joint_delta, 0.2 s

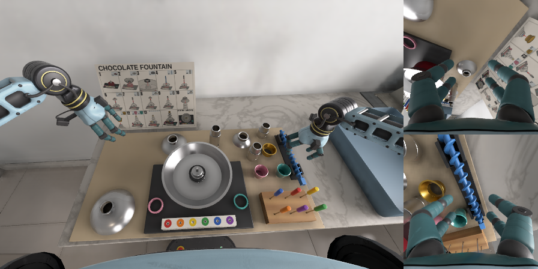R joints 67 77 -86 101 -99 73 -45, 429 -398 93, 0 0 -100, -34 -94 0, 61, tips 18 -38 130, 19 39 131, -19 39 131, -19 -37 131. L joints 77 69 -78 104 -87 78 59, 484 278 208, 11 -23 -97, 91 42 0, 58, tips 19 38 131, 19 -37 131, -19 -37 131, -19 37 131. Torso joints 733. Base. Head -3 54. Camera 126 -4 643, 59 -3 -81, -5 -100 0

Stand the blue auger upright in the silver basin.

R509471455463496462481491t500505500i500495500m500495500r500504500 L500500500500500500500501t500501500i500499500m500499500r500500500 B500500500 E499500
